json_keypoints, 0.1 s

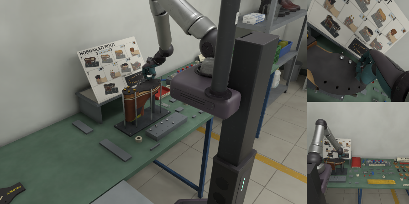R 533 -119 220, 1 0 -100, 100 1 1, 0, tips 17 40 105, 20 50 106, 7 45 63, -10 42 56, -22 42 51. Base. Camera -424 847 846, 60 -63 -49, -73 -69 0
{"arm": {"points": [531.1, -119.0, 340.3, 522.6, -118.7, 220.1, 542.6, -118.6, 220.4], "thumb": [17.4, 40.0, 104.6], "index": [19.8, 49.8, 105.7], "middle": [6.5, 44.9, 63.1], "ring": [-9.7, 42.3, 56.2], "little": [-22.0, 42.0, 51.1]}, "base": [0.0, 0.0, 0.000]}

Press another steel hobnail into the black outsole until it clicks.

{"arm": {"points": [532.4, -118.6, 339.9, 522.2, -118.7, 219.9, 542.5, -118.6, 219.9], "thumb": [21.7, 64.1, 88.3], "index": [24.2, 29.5, 89.4], "middle": [6.5, 44.9, 63.0], "ring": [-9.8, 43.0, 55.4], "little": [-21.7, 42.0, 51.0]}, "base": [0.1, 0.0, 0.000]}
